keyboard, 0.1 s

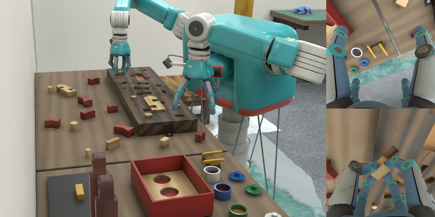R -162 498 1709, -1 100 0, 95 1 -32, 12, tips 0 -13 122, 19 0 122, 0 12 123, -19 0 122. L 106 416 1142, 0 100 0, -53 0 85, 126, tips 0 73 123, 73 0 123, 0 -73 123, -73 0 123. Base. Camera 599, 1 36 93, 100 -3 0

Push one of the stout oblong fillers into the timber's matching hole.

R> d3 w5 x12
